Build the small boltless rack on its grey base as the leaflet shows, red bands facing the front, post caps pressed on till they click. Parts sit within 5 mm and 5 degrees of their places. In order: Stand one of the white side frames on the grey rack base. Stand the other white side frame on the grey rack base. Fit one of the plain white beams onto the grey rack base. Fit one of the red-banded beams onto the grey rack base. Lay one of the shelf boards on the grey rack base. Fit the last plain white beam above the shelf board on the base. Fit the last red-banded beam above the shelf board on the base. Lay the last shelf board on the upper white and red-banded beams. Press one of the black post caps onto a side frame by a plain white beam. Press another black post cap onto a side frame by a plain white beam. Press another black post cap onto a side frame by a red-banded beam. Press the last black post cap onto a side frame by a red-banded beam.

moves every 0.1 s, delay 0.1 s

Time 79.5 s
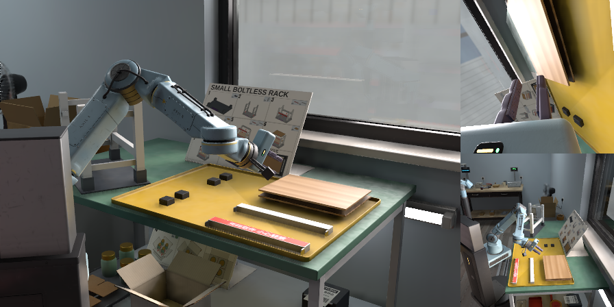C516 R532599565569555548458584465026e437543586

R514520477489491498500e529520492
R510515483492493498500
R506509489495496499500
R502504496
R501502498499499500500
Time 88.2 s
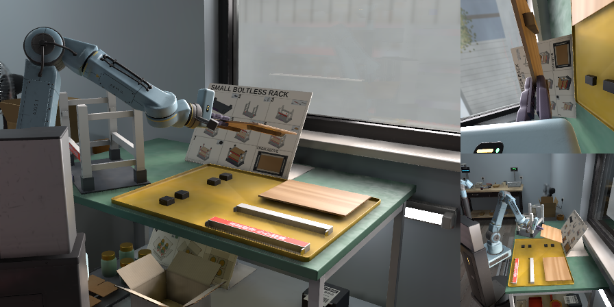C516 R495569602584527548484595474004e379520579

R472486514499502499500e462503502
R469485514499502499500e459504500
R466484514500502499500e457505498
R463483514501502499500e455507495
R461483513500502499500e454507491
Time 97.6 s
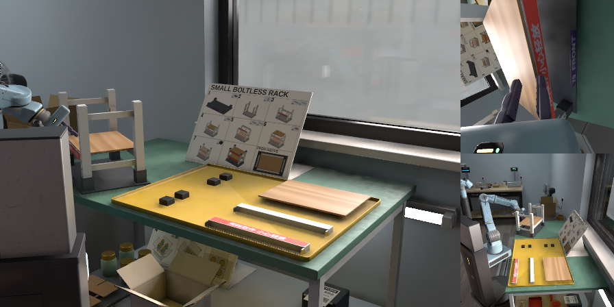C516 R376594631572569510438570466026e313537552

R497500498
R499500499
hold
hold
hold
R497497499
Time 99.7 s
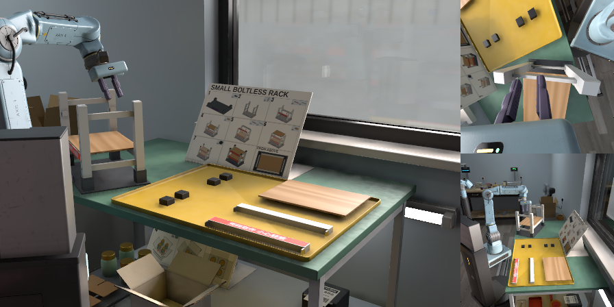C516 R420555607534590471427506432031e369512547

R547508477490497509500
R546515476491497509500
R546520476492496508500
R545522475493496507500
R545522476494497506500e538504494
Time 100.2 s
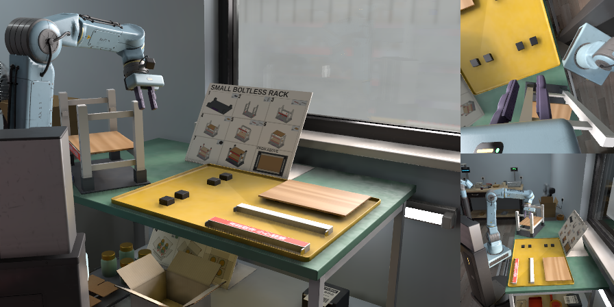C516 R446563594522588458433483428031e393512545

R544521476496497506500
R543522476497497505500
R545522474497498504500
R544522475498498503500
R544522474499497502500
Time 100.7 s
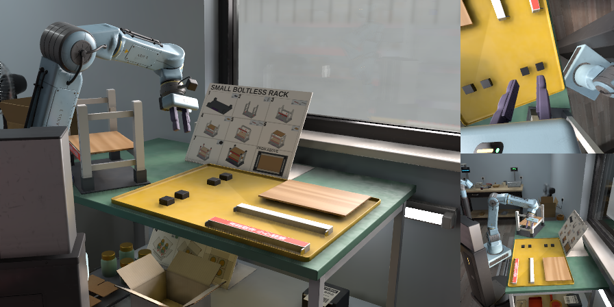C516 R471575580515587454438472427031e413517540

R544522473e527510490
R544522473500498500500
R543521474501497499500
R544522473503498499500
R543522473504498498500
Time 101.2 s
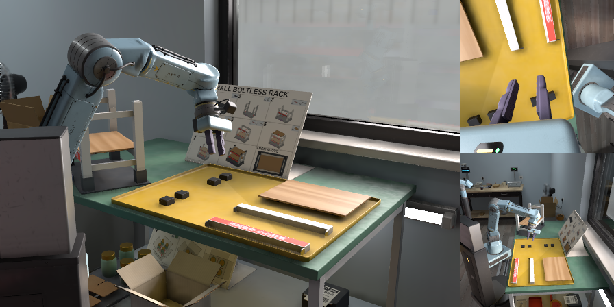C516 R495587566517588456441473424031e429524533

R544523472504498497500
R543522471505499495500
R542522471506499495500
R542522471506499494500
R542522472507499493500
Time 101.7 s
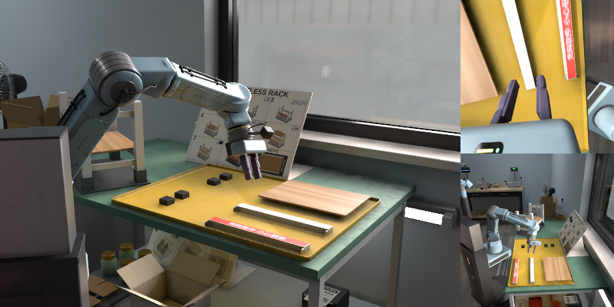C516 R519600550524590464442484420031e442534521

R539520474507499493500e515518479
R535517476507499493500e512517481
R524511483505499494500
R514506490503499496500
R507503496502500498500
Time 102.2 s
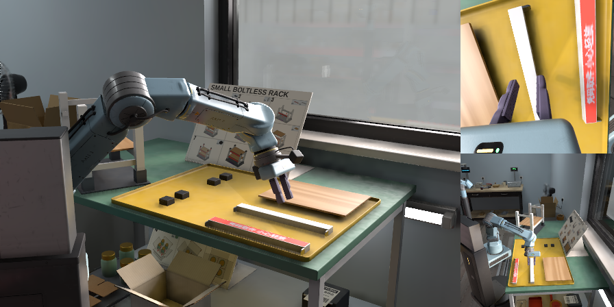C516 R534608539533591474442498419031e448542512

R504501499501500499500
hold
R500500500
hold
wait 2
R502505499
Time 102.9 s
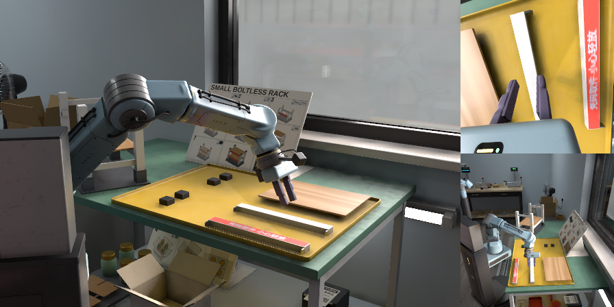C516 R535609539534591475442500419031e449542512

R504510498
R506516496
R507519496
R508519495
R507517496
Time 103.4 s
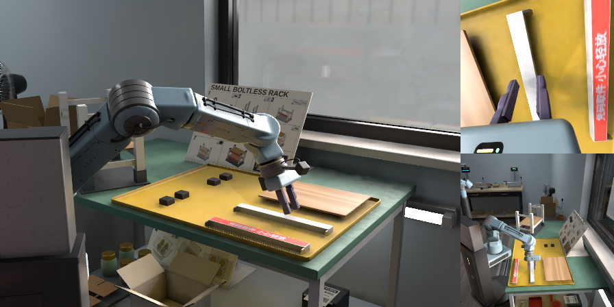C516 R538616537534591475442500419031e453547511

R504512497
R502507498
R501503498
hold
hold
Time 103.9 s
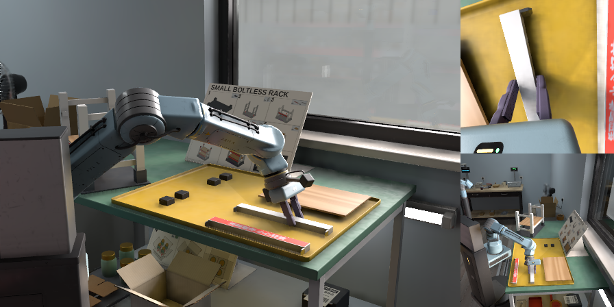C516 R540621536534591475442500419031e454549510

R500500500501499500484
hold
R500500500500500500500
R500500501
hold
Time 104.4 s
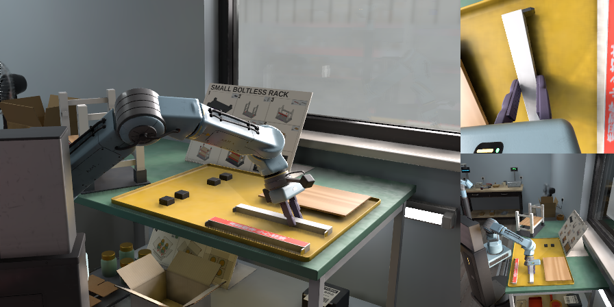C516 R540621536534591476442500418025e454549509

hold
hold
hold
R500497500
R500492500
R499483502
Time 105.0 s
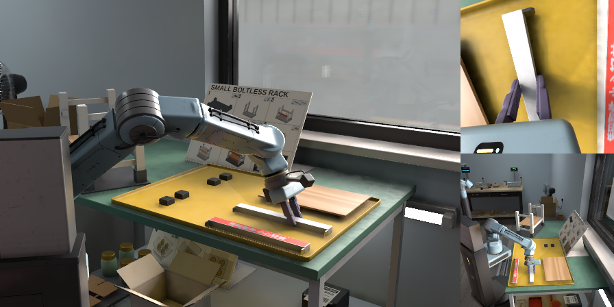C516 R540619536534591476443500418025e454549510

R496476504500501499500
R491471510501501497500
R485469517502502495500
R477471526503503493500
R471475532504504491500
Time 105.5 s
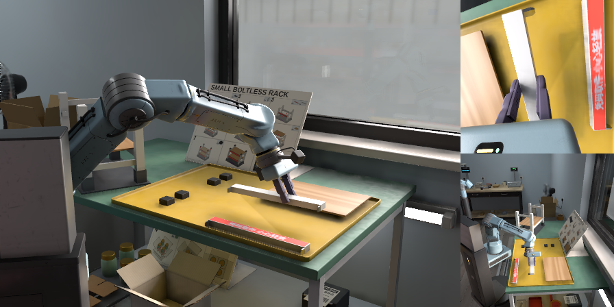C516 R533605543540588477440506420025e445539512

R467476535504504490500
R467476536505504490500
R467477536505504490500
R467477534505504490500
R467477535506504490500
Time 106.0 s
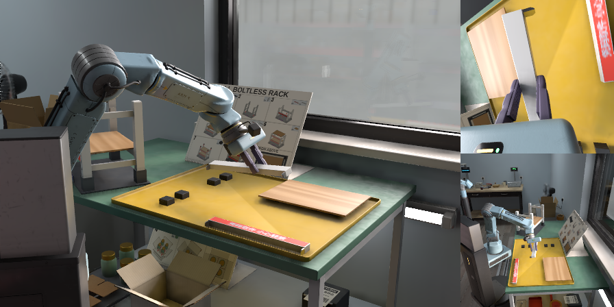C516 R515592562556581481437526426025e428525520

R466476535506504490500e464479521
R466476535506504489500
R465476535507503489500
R465476534508503489500
R464476534508504489500
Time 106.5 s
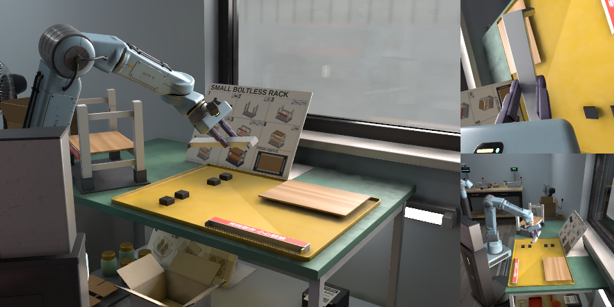C516 R496579581570570486440548436025e408515532

R464476535508504489500
R464476534508503489500
R464476533508502489500e440494538
R464476532509502488500
R464476533510502488500
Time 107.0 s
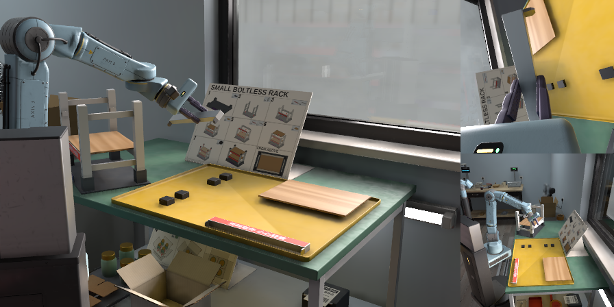C516 R478567598582557491448567447025e385511546

R463477532509502489500e454508521
R463478532510502488500e459509516
R462480532511502488500
R460484534511501488500
R459486534511501487500
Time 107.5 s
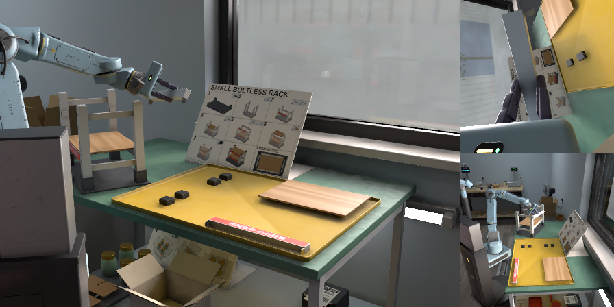C516 R455554617593536498466587466025e353517561

R458488533511501487500
R457489534512500487500
R458489532512499487500
R458490532512499487500
R461494529511499489500
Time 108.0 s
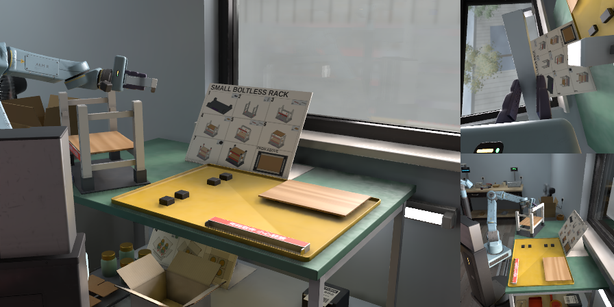C516 R431548635599512504489599487025e329531571

R467498524510499490500
R477505517507499493500
R485511511504499495500
R495511504502499498500
R498508501
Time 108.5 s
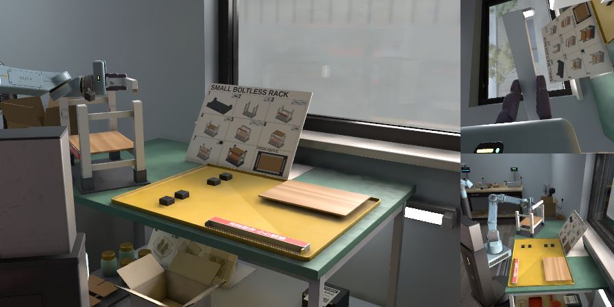C516 R419551644600499506501600499025e318542577

R500505500501500500500
hold
hold
hold
hold
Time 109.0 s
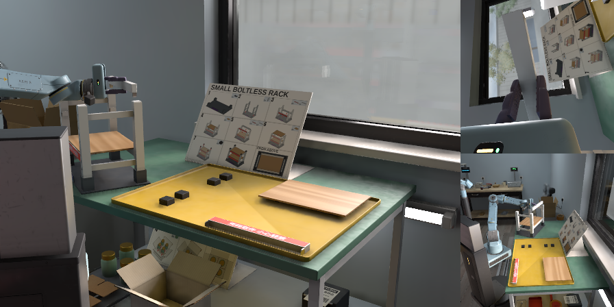C516 R419553644600499506501600500025e318542578

hold
R501501499
R501502499
R501505499
R500508499
R500511500501500500500
R500514500
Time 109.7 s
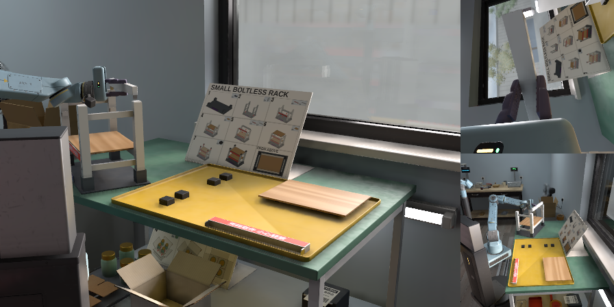C516 R419556643600499506501600500025e317544579

R500518500
R500520500
R500520500
R500520499e497508506
R500517499e498506505
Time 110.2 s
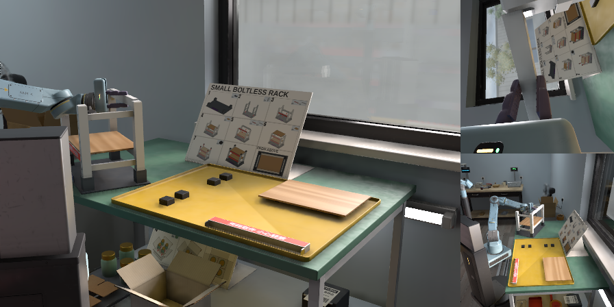C516 R420566643600499506501600500025e314549583

R500514500
R500512500
R500510500
R500506500
R500504500
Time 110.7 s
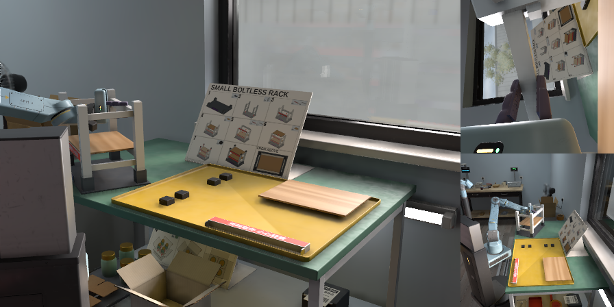C516 R420573643600499506501600500025e313552585

hold
hold
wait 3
R500501500500500500510
R500501500500500500509
hold
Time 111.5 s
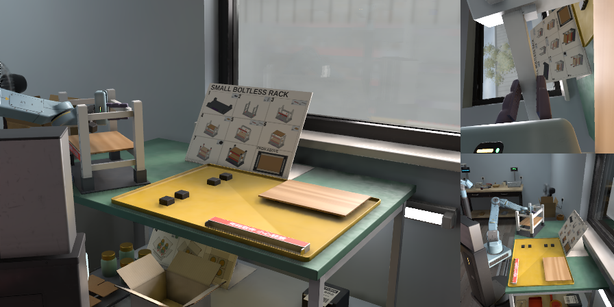C516 R420574643600499506501600500028e313553585

hold
hold
hold
R498500499
R496501498
R491501495499500501500
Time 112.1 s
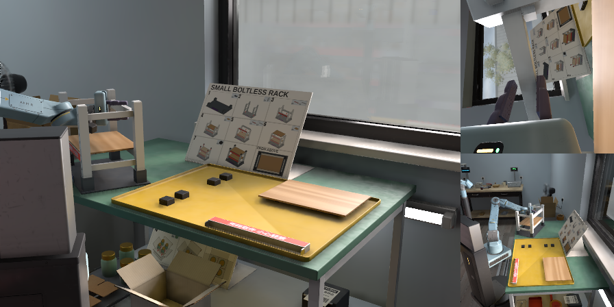C516 R419574643600499506501600500034e312552585

R487499493
R486491492
R487482493
R492469494500501500500
R499460496499501501500
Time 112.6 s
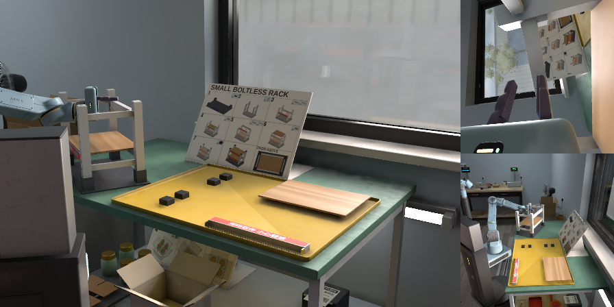C516 R412568639600500506500600499034e310549577

R510460494498503502500
R521465490496504503500
R533475485493506504500
R542485479492508506500
R545493477491508507500
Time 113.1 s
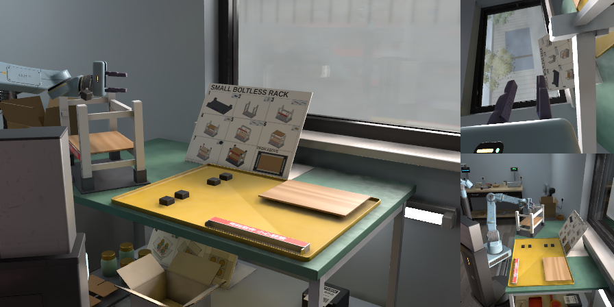C516 R426550632600508496492599490034e324535572

R546498473490507508500
R546501470490507509500
R544504469490506510497
R543506467490505511500
R542507465491504512500
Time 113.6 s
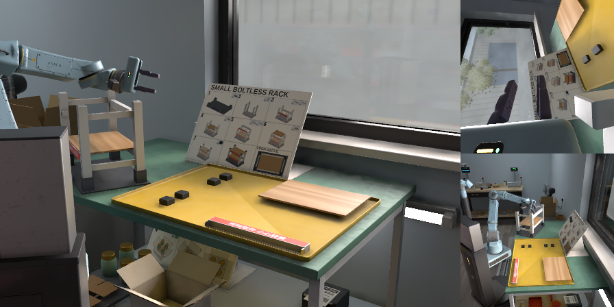C516 R451551616595523481472592473031e343524572

R540510465491503512500
R537513464491502512500
R535518464491501512500
R533522463491500512500
R531526463492500512500
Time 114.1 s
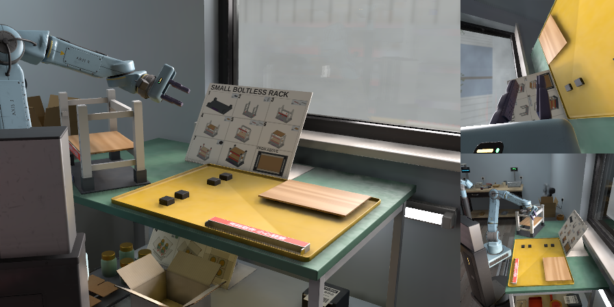C516 R471559597587540473452578459031e362516566

R528527463493499512500e535491484
R525527465493498512500e533492483
R523525466493498511500e527496490
R520524469494497510500e521499496
R518522470495497509500
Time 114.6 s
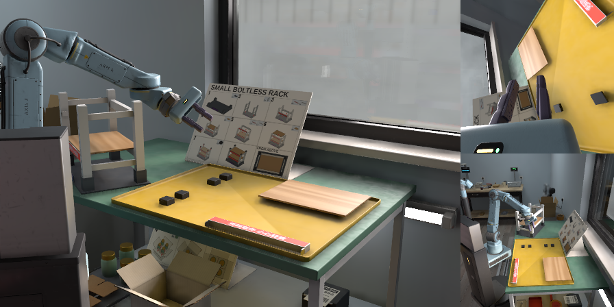C516 R485574578578554469438559448031e378514560

R517520471495497509500
R516520472495497509500
R515521471495496509500
R514520471495496510500
R515520469495496510500
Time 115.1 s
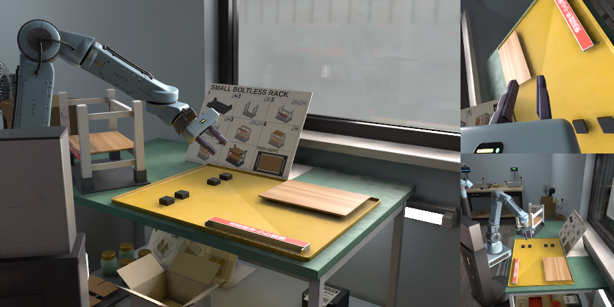C516 R494585562570564467433542439031e388514562

R515520468495495510500e521504509
R514521466495495510500e523505509
R513520467495495510500e525505504
R513521465495494511500e527505498
R512520466496493510500e528505494
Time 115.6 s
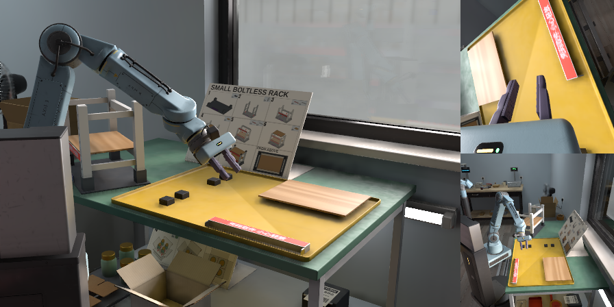C516 R502596544560573467433522429031e402517565

R511520465496493510500e529505491
R511520465495494511500e529506488
R511519466495494510500e529507485
R509517470496494509500e525505483
R506512478498495507500e517503485
